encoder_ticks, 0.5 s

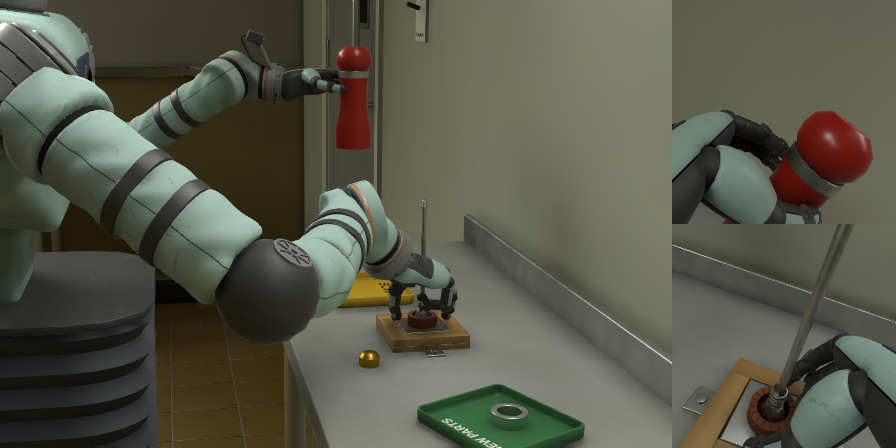R joints 52 39 -57 106 44 -72 113, 525 -28 35, 6 48 -88, 99 -12 0, 33, tips 13 8 104, 13 71 105, 5 36 63. L joints 5 52 18 130 59 -46 114, 497 313 294, 60 -79 -12, -79 -61 0, 37, tips 13 -14 105, 20 -64 105, 5 -63 105. Torso joints 227. Base. Camera 206 -1168 428, 17 96 -23, 98 -18 0
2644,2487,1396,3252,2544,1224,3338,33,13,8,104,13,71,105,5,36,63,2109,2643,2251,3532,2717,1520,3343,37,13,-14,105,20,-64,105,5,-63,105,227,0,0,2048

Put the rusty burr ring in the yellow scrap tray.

2644,2489,1397,3251,2544,1228,3336,27,13,12,104,13,67,105,5,36,62,2109,2643,2251,3532,2717,1519,3343,22,15,-31,101,19,-55,104,5,-55,103,227,0,0,2048
